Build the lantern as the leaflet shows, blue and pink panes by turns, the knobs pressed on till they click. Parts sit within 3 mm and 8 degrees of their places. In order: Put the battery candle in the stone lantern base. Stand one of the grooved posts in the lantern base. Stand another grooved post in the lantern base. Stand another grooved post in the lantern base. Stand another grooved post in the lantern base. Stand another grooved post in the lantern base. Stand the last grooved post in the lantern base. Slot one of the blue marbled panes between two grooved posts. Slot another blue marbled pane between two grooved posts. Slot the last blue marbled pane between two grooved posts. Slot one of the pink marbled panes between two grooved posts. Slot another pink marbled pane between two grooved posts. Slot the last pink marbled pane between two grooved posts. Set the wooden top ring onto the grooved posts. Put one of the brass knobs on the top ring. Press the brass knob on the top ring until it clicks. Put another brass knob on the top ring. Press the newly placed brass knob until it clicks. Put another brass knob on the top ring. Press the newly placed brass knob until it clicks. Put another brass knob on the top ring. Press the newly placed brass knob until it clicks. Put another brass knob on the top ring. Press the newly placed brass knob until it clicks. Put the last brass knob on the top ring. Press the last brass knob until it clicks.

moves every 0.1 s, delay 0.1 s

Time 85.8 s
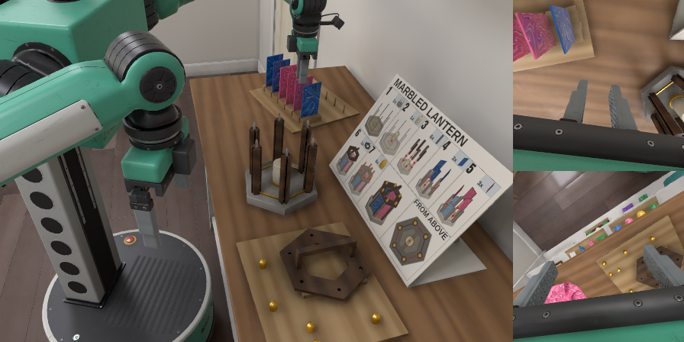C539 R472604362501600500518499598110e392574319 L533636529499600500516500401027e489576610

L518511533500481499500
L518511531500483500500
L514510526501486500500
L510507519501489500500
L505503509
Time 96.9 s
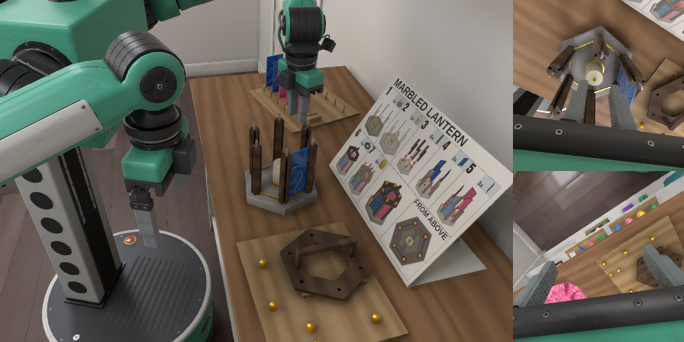C539 R472604362501600500517499598110e392574319 L526630473501600499555499417027e512565565

L497496555e481502548
L497498555e477501550
L497498555500501500500
L497500555
L497501556501501500500
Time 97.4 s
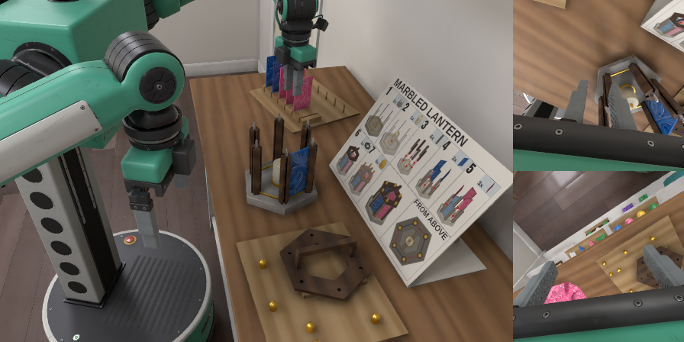C539 R472604362501600500518499598110e392574319 L524629505500600499553499415027e498568597

L498502555501501500500
L498503555
L497505555500501500500e464513538
L497506555e463513534
L497507554501501500500e463514531
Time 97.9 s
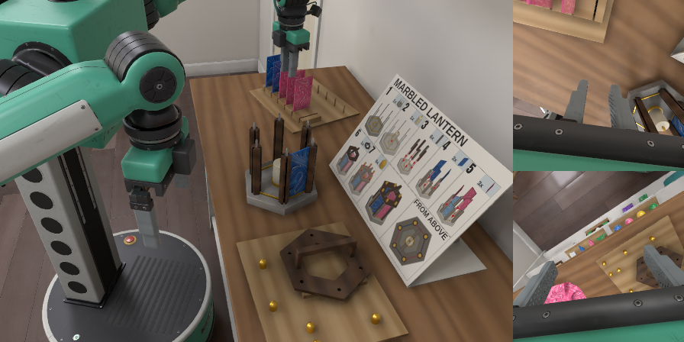C539 R472604362501600500518499598110e392574319 L523631534500600499552499414027e478575619

L497508554501501500500e462517529
L497509554500501500500e461518526
L497510554500501500500e461517523
L497511554501501500500e463516519
L498511553501501500500
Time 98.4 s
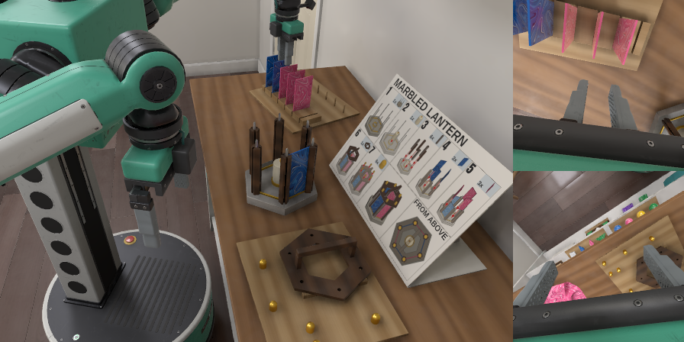C539 R472604362501600500518500598110e392574319 L521636560500600499550499413027e461582631

L498511550
L497509545500501500500
L498507535
L498504523
L499501511
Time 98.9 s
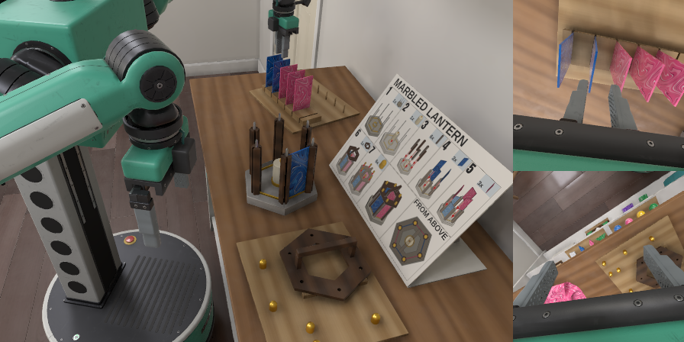C539 R472604362501600500518500598110e392574319 L520641584500600499549499413027e444589637

hold
L499499500
hold
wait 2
L499499499
hold
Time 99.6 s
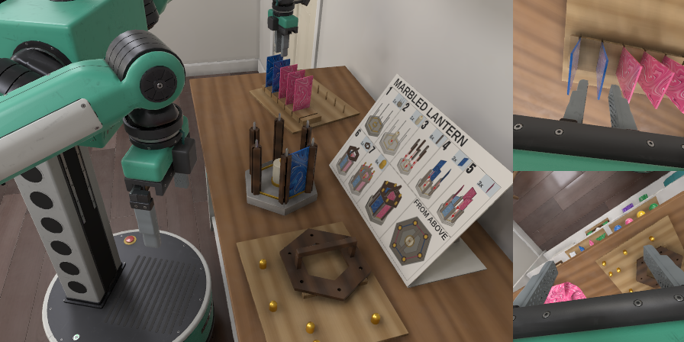C539 R472604362501600500517500598110e392574319 L520642587500600500549500413027e442590638

L499499499
hold
hold
L499506500
L500513500
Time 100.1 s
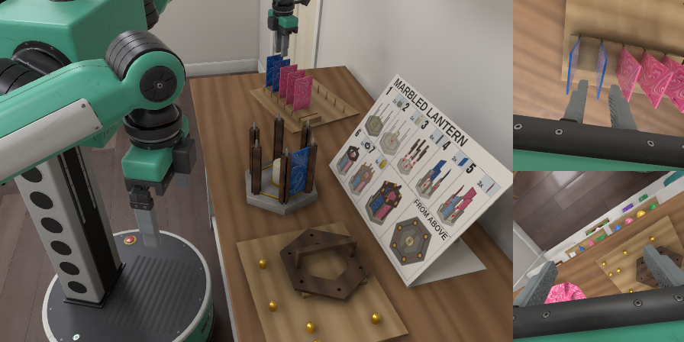C539 R472604362501600500518500598110e392574319 L520643587500600500549500413027e443590638

L500523500
L499528500
L499528500
L499523500
L499516500
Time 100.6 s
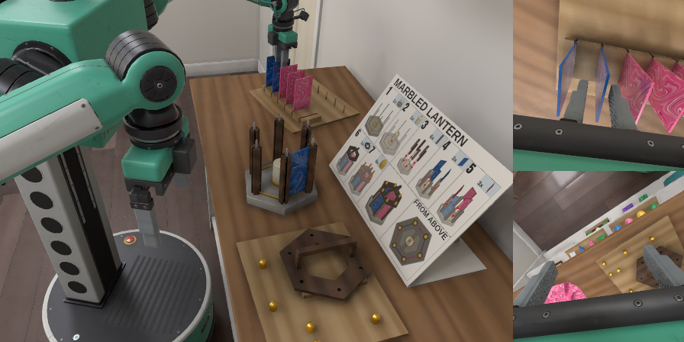C539 R472604362501600500518500598110e392574319 L520656587500600500549500413027e443590637

L499510501
hold
L499500500
hold
L500499500500501500473
hold
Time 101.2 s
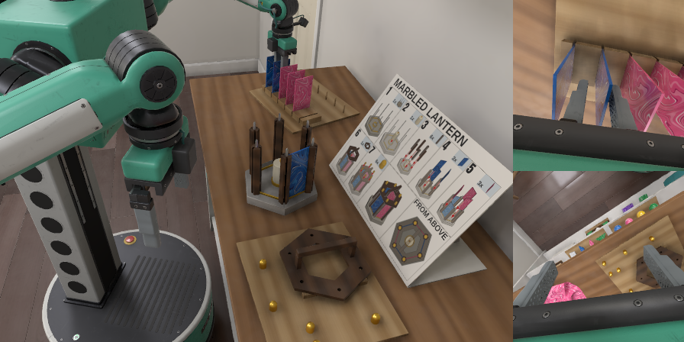C539 R472604362501600500518500598110e392574319 L520659587500600500549500413027e444591637

hold
hold
hold
hold
L499490500
L499479500
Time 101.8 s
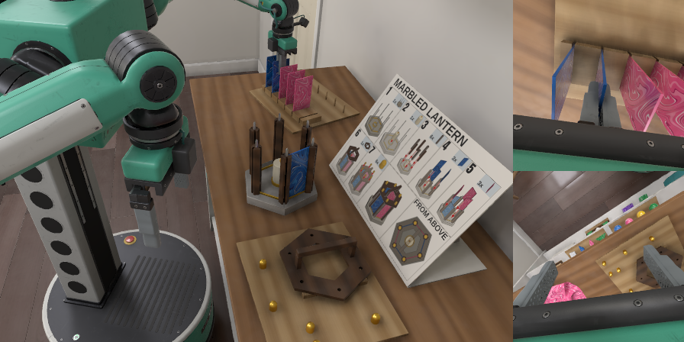C539 R472604362501600500518500598110e392574319 L521659587500600500548500412002e444590637

L499464500
L499453499
L499447496501504500500
L499446491501509500500
L500449480500512499500
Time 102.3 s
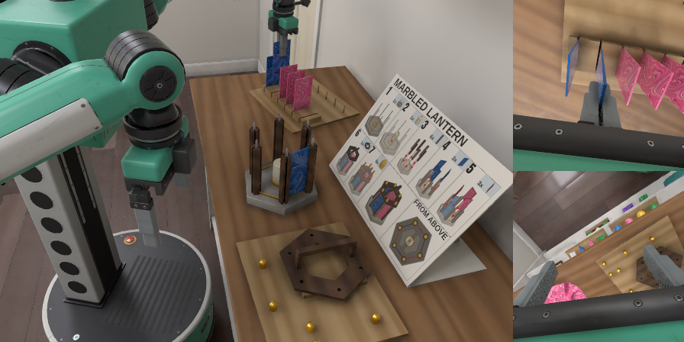C539 R472604362501600500518500598110e392574319 L520640586500600500546500411002e443589637

Re501499501 L500456468500513499500e524484492
L500466457501513500500
L500472450501513500500
L500478446500513500500
L499482446499513499500
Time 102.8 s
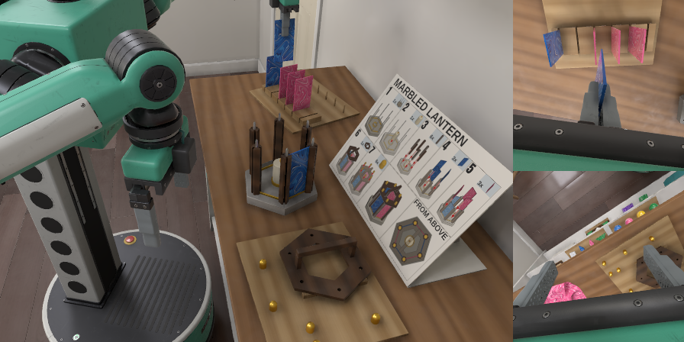C539 R472604362501600500518500598110e392574319 L521619568502600501525501403002e456581633

L499484446499513499500e536477477
L500486446499512499500e537476473
L500488445500512499500e538477469
L500491444500513499500e538480466
L500492444499513499500e536482464
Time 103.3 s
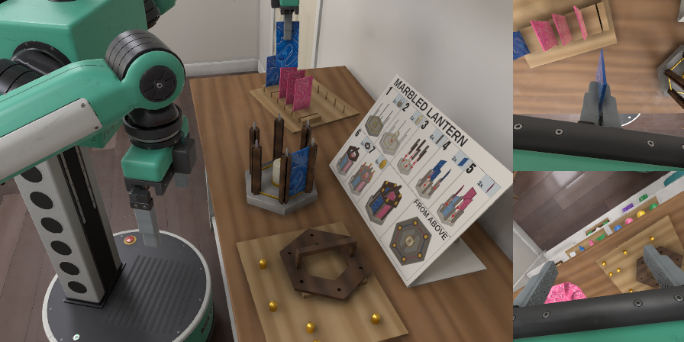C539 R472604362501600500518500598110e392574319 L522610537503600501499501400002e480567616

L500494444499512500500e535483461
L499497445499512499500e533486459
L500499444499512499500e531487457
L500501444499512499500
L500503445499512499500
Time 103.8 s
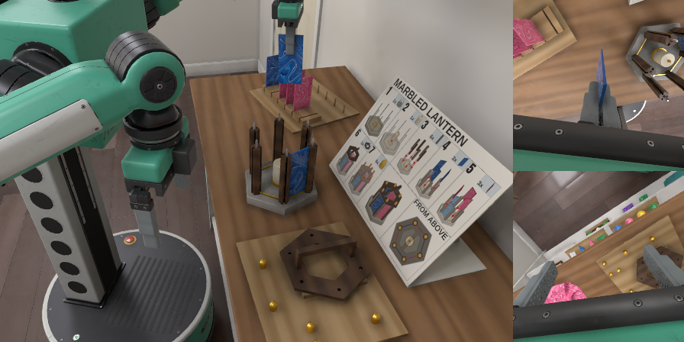C539 R472604362501600500518500598110e392574319 L523609506504600499477500403002e497559593

L499505448499512499500
L499505452499511499500
L499504464499508499500
L500502477499506499500
L500500490
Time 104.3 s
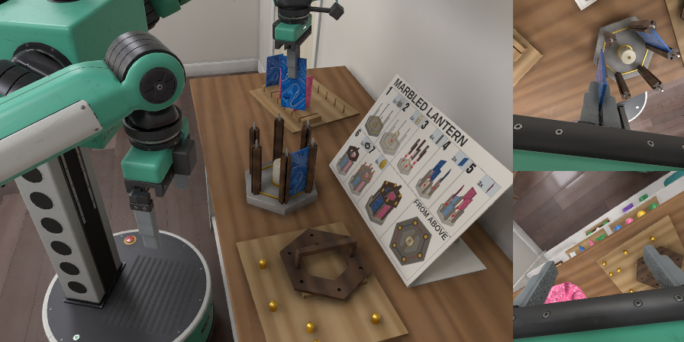C539 R472604361501600500517500598110e392574319 L523611483505600498460501408002e506558576

L499499498
L499499501
hold
hold
hold
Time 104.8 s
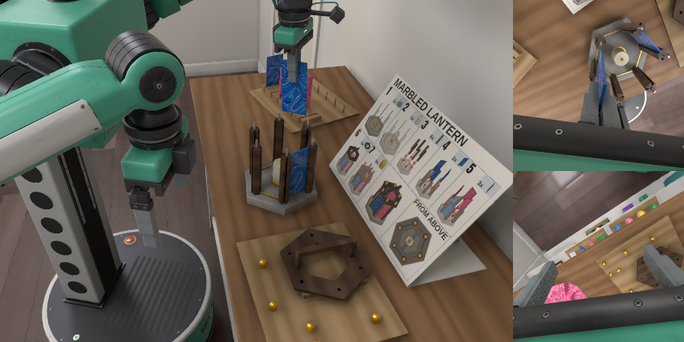C539 R472604362501600500518500598110e392574319 L523611480506600498458500409002e507558573

L499499502
L499499503
hold
hold
hold
L500506501
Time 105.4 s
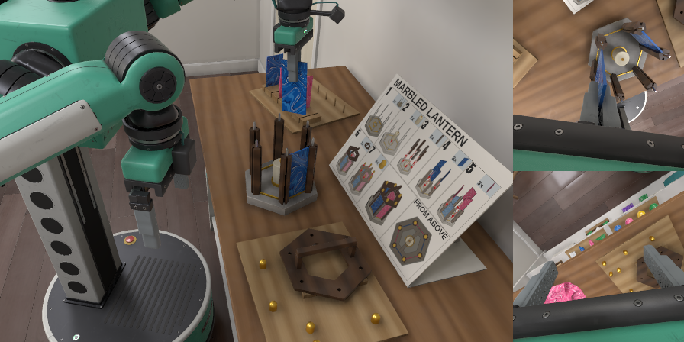C539 R472604362501600500518500598110e392574319 L523611480506600498458500409002e507558573

L500513501
L500516501e502505499
L500514501
L498510501
L497506502
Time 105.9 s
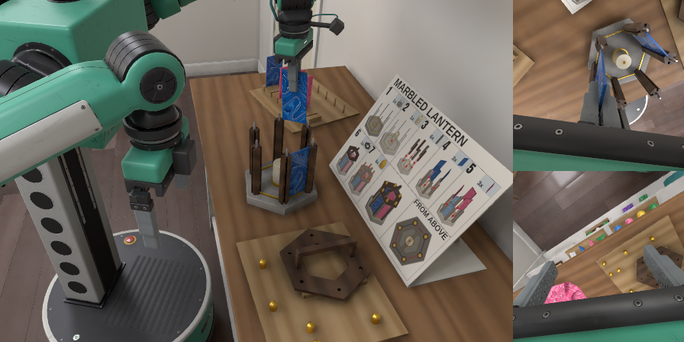C539 R472604362501600500518500598110e392574319 L523618480505600498458500409002e508560573

L497504503
L497504502
L498504502
L499504502
hold
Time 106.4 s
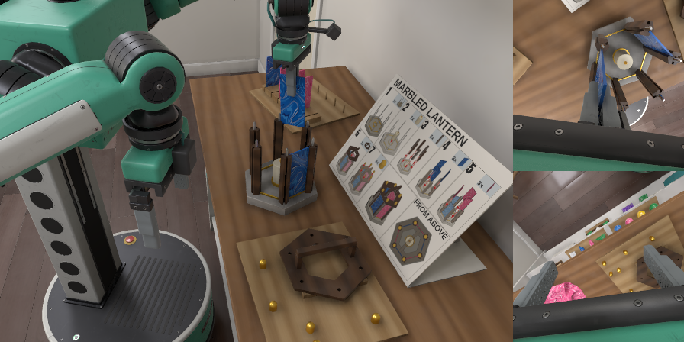C539 R472604362501600500518499598110e392574319 L523621481506600497458500409002e508562574

L498501501
hold
L498499501
L499499501
L501502501501500503500
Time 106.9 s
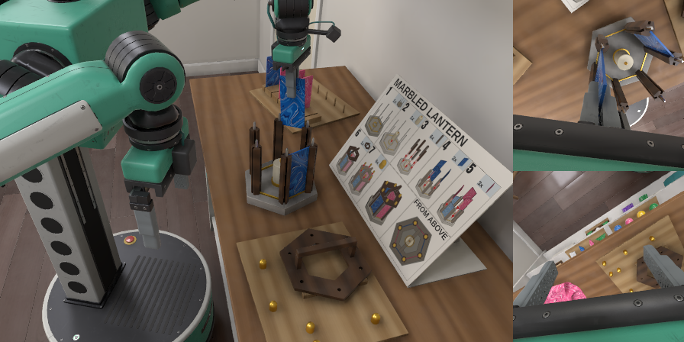C539 R472604362501600500518500598110e392574319 L523621480506600497458500409002e508562574

L503507500502499505500
L503513499502499505500
L502518500
L500527501500500501500
L499536501
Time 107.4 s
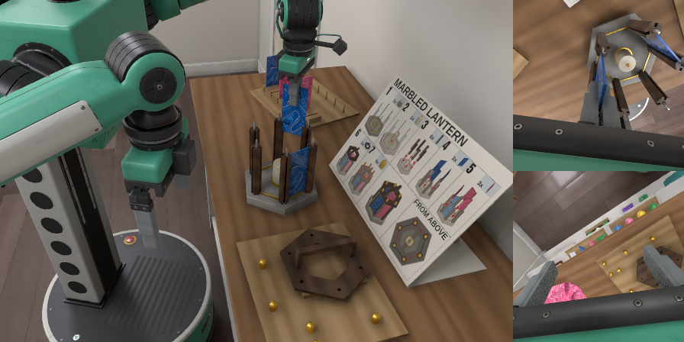C539 R472604362501600500518499598110e392574319 L524628480500600500458500409002e510566571

L499541501
L499540501e505518496
L499535501
L499527501
L499518502
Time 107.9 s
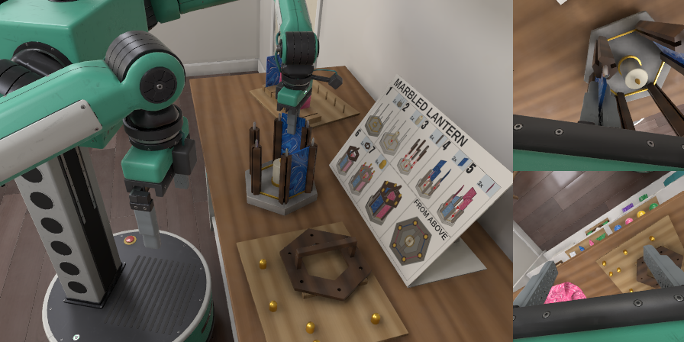C539 R472604362501600500518499598110e392574319 L524649480499600500458500409002e513576570

L499511502500500500511
L499505501
hold
hold
hold
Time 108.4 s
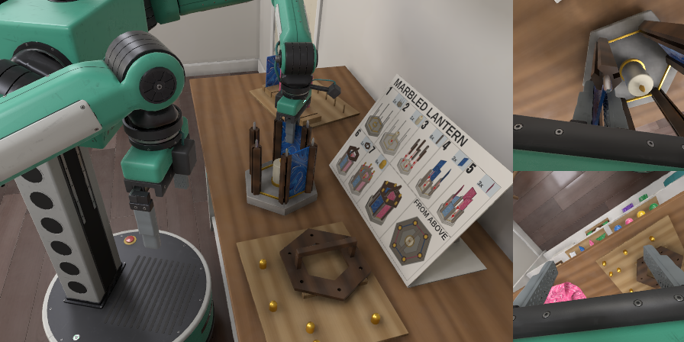C539 R472604362501600500518499598110e392574319 L524653480499600500458500409013e513578570

hold
hold
L499491501
L499480501
L500466502
L500459506500498500514
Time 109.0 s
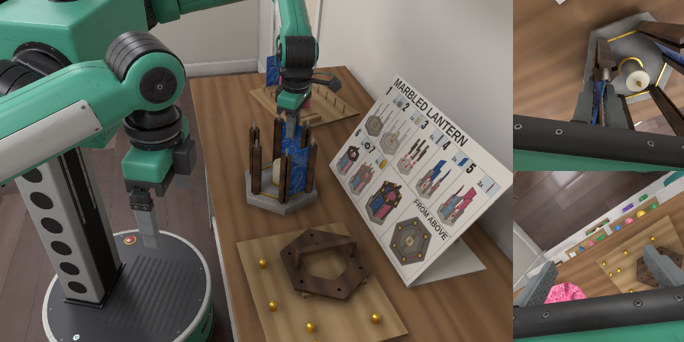C539 R472604362501600500518500598110e392574319 L524647480499600500458500409013e513576570

L502467523500493499500
L505483542500489500500e484491536
L507493554500488500500
L507496556500488500500
L506499556500488500500
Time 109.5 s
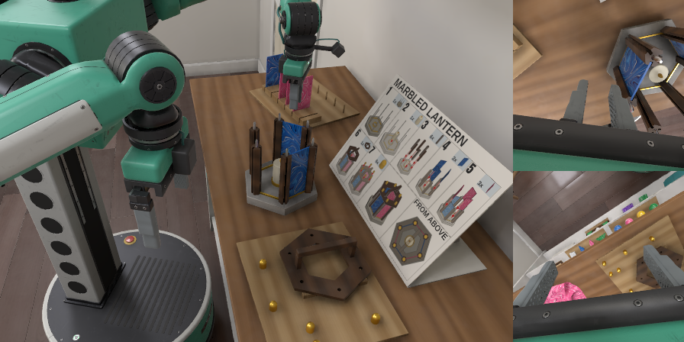C539 R472604362501600500517500598110e392574319 L527636497500600500473500404027e506570585

L505499555500488500500
L504499555500488500500
L502500556501488500500e468505540
L500501556501488500500e466506538
L498501555500488500500e465510535
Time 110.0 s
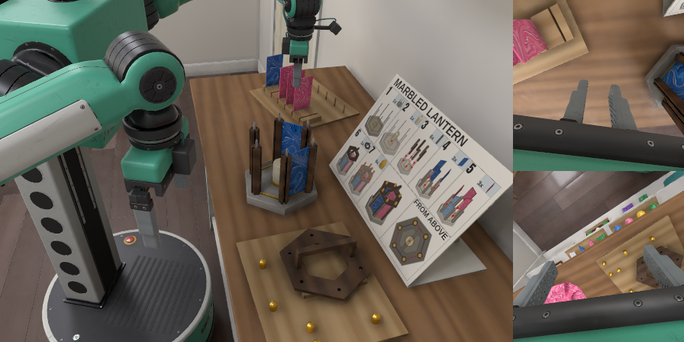C539 R472604362501600500518499598110e392574319 L529636527500600500495500400027e490574608

L497502556500488500500e463511533
L495503556501488500500
L492503555501488500500
L490503554500488500500
L489504554500488500500
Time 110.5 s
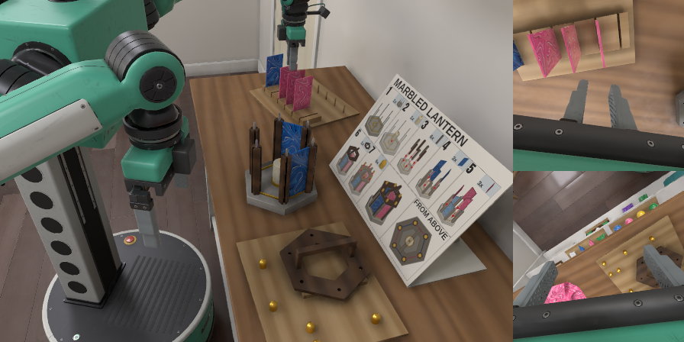C539 R472604362501600500518499598110e392574319 L526637556500600499517499401027e469580626

L488505553501487500500
L486506553501487500500
L484506552500488500500
L485506550500489500500
L486505546501490500500
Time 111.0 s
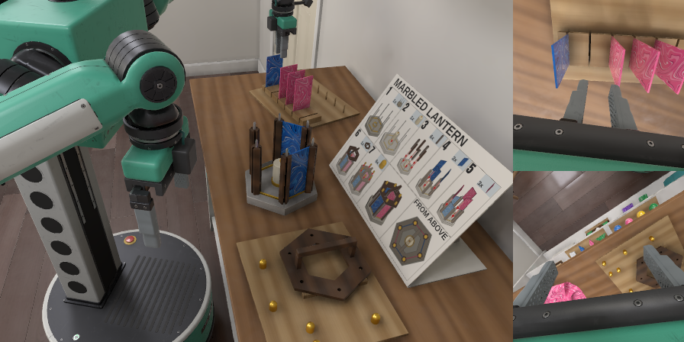C539 R472604362501600500518500598110e392574319 L519641584501600499539499408027e445589637

L489503535501492500500
L493502523501495500500
L496501511
L498500503500499500500
hold
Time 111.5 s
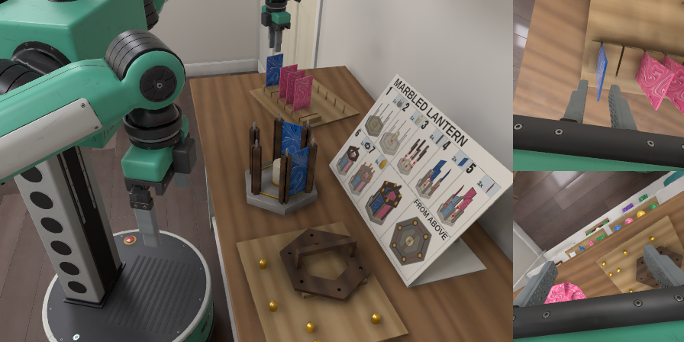C539 R472604362501600500518500598110e392573319 L515642597500600500548499412027e432593640

hold
hold
hold
L499499498
hold
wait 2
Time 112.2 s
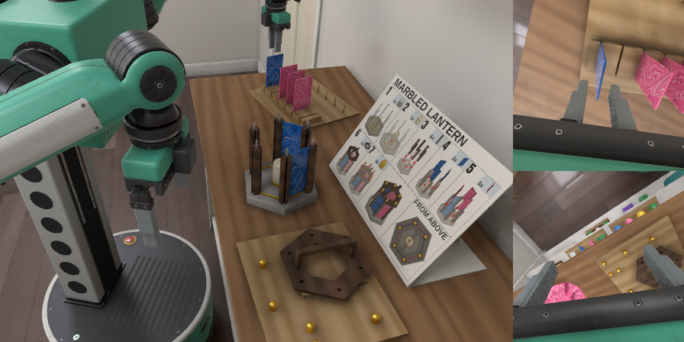C539 R472604362501600500517500598110e392573319 L515642597500600500548499412027e433593640

L499505500
L499513500
L499522500
L499528500
L499527500
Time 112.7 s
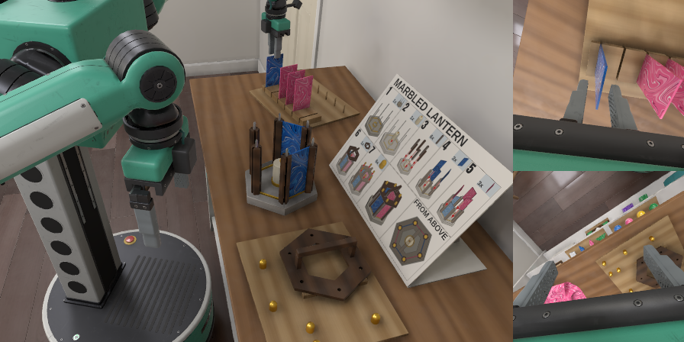C539 R472604362501600500518500598110e392573319 L515649597500600500548500412027e433593640

L499522500
L499516500
L499510500
L500504500
hold
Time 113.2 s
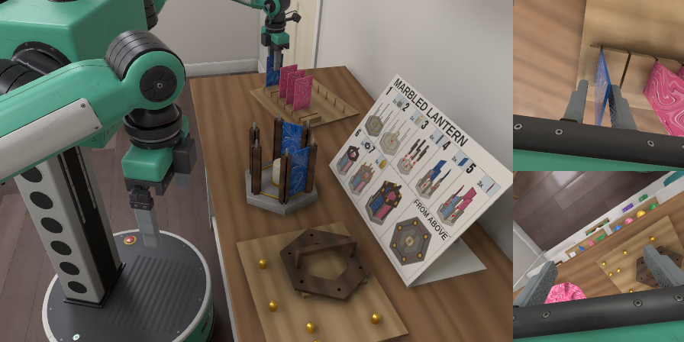C539 R472604362501600500518500598110e392573319 L515659597500600500548499412027e433593639

hold
L499499500500500500473
hold
hold
hold
L499499500
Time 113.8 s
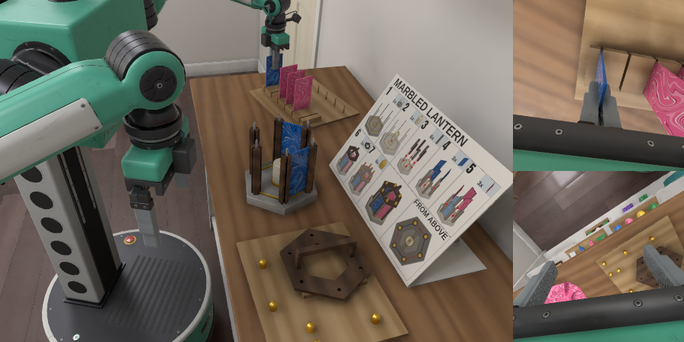C539 R472604362501600500518500598110e392573319 L515659597500600500548500412002e433593639

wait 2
L499489500
L499478499500501500500
L498467495500504500500e500502499
L496462489500509500500e503501499
L492464477500514500500e507498498
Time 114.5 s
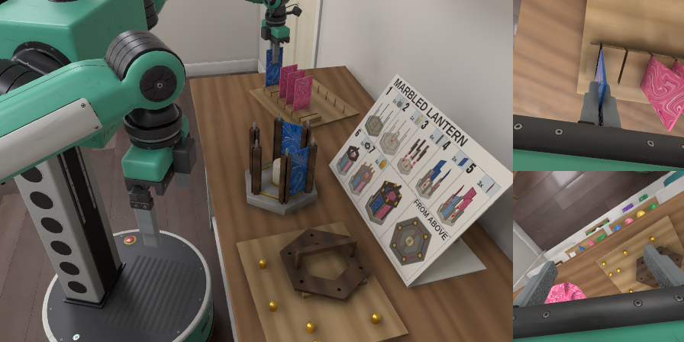C539 R472604362501600500518500598110e392574319 L515651596500600500546500411002e433593639

L488470465500517500500e513495498
L487473459500519500500
L487473458500520500500
L486473459500519499500
L486473459500519499500
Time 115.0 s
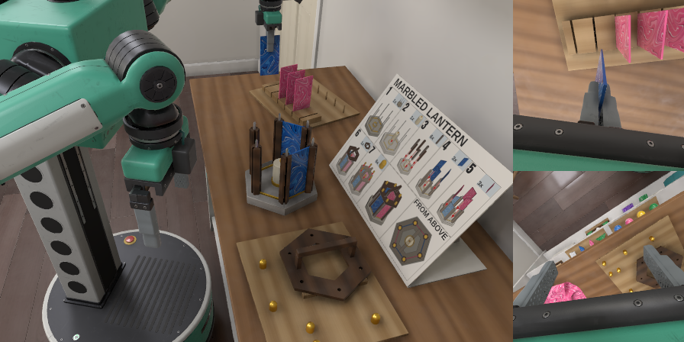C539 R472604362501600500518500598110e392574319 L509634576501600500513500401002e441590638

L486473459500520500500e526483491
L487473458499520500500
L488474458499519500500
L488477457500519500500
L490479457500519500500
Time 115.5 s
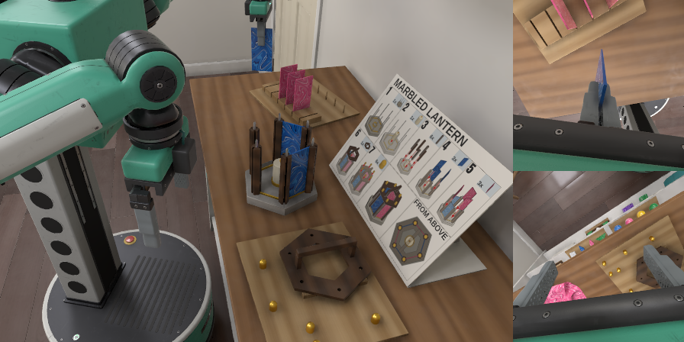C539 R472604362501600500518500598110e392573319 L503621557502600500481500402002e453582634

L491481456499519500500
L492484456499519500500e535475476
L493486455499519499500e535474473
L494487455499519499500e535475469
L495490454499520500500e536478466
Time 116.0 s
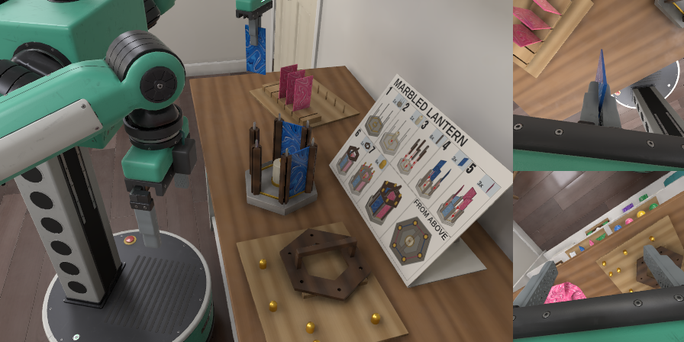C539 R472604362501600500518500598110e392574319 L499612533503600499448501414002e472569622

L496493453499520500500e535480463
L497495453499519500500
L499497452499519500500
L500498452499519499500
L501501451498519499500
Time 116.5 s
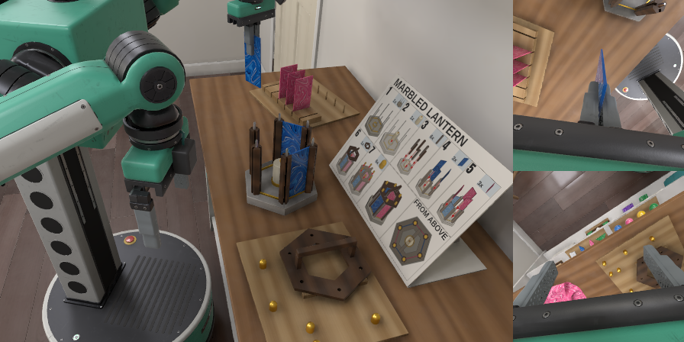C539 R472604362501600500518500598110e392574319 L498608505502600498419500441002e495558597

L501503451498519500500e526493454
L502504451499519500500
L503504451499519499500
L503504452498519499500
L502504455498518500500
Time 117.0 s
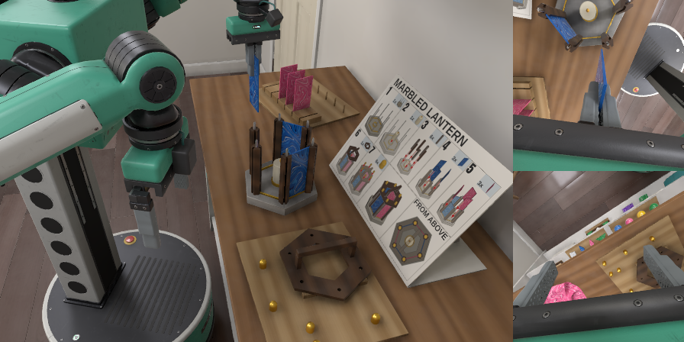C539 R472604362501600500518500598110e392574319 L500610479501600496404500473002e507557571

L502502465499514500500
L501501477499510499500
L500500489499505499500
hold
hold
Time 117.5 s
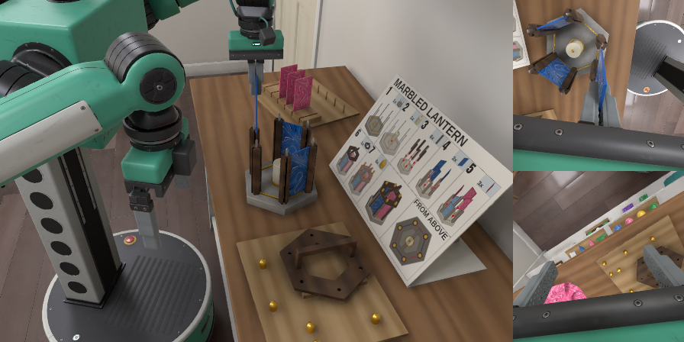C539 R472604362501600500517499598110e392574319 L501612465501600494400500491002e511558560

hold
hold
hold
L499499502
L499499503
hold
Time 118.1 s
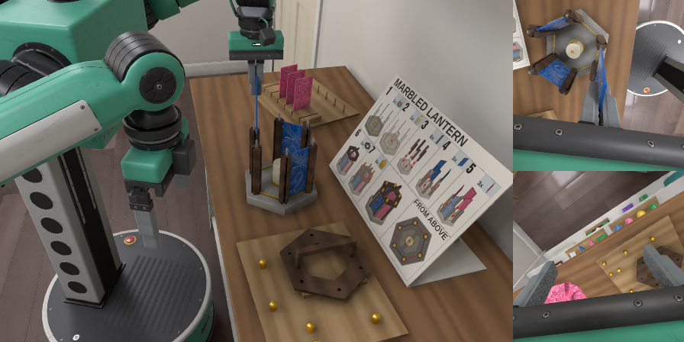C539 R472604362501600500518499598110e392574319 L501612465501600494400500491002e511558560

hold
hold
L499506501
L499513502
L499516502e502506499
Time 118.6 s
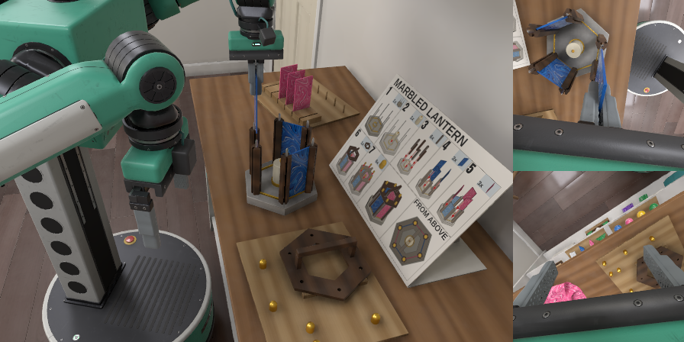C539 R472604362501600500518499598110e392574319 L501612465501600494400500491002e511558560

L499514501
L499510501
L499506502
L499504503
L499504504
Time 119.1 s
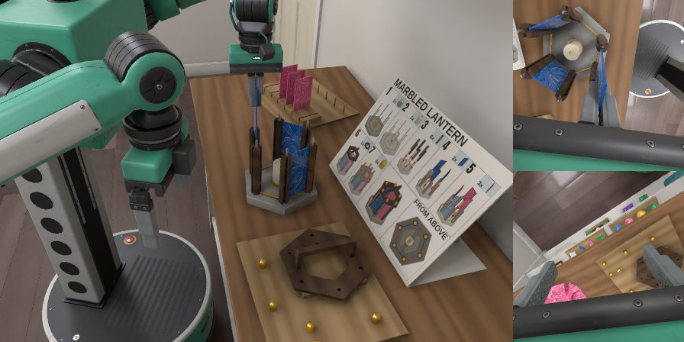C539 R472604362501600500518499598110e392574319 L501619465501600494400500491002e512561560

L499504503
L499504502
L499503502
hold
hold
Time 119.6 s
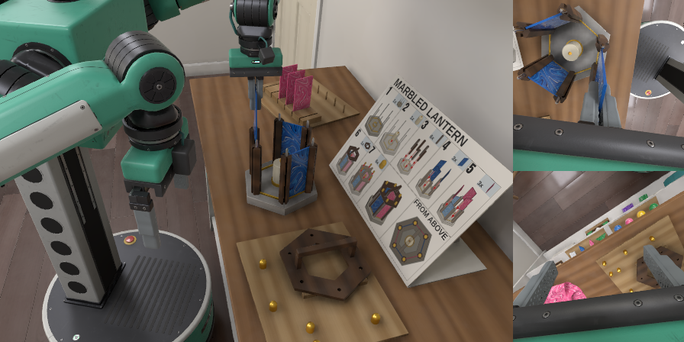C539 R472604362501600500518499598110e392574319 L501622466501600493400500491002e512562561

hold
L499503499504500501500
L499507497506500501500
L500513497505500500500
L500518498503500500500
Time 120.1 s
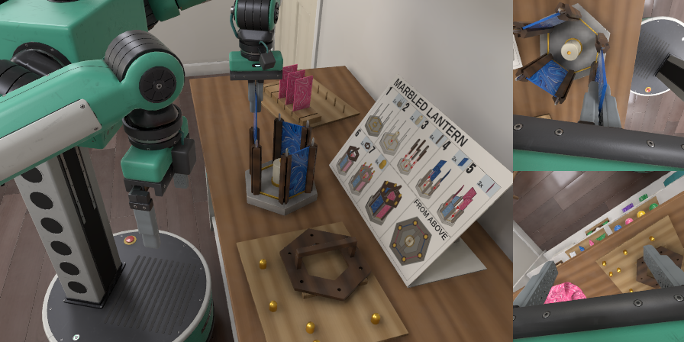C539 R472604362501600500518500598110e392574319 L501623465500600498400500491002e513562558

L499527500
L498536501
L499540501
L499540501e505520497
L499535501e504517497
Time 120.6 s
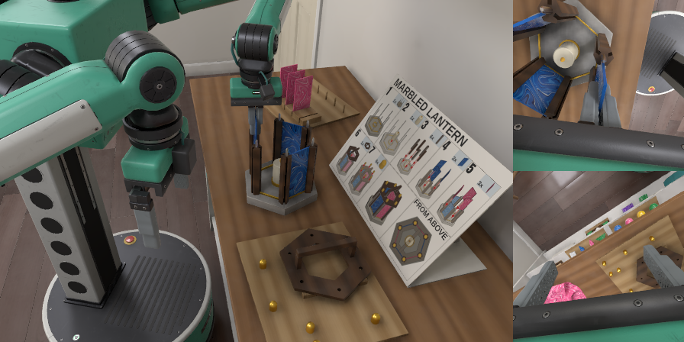C539 R472604362501600500517500598110e392574319 L501639464500600501400500491002e515570554

L499527501e503514497
L499518501
L499511501499500500511
L499505501
hold
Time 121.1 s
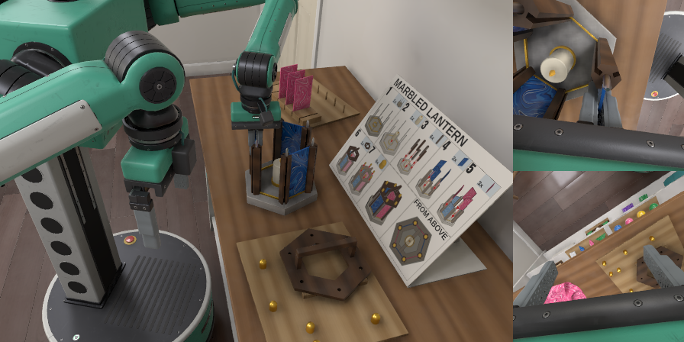C539 R472604362501600500518499598110e392574319 L501653464500600500400500491013e517577553

L499499501
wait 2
L500490501
L500480501
L499466501
L499458503500500500514
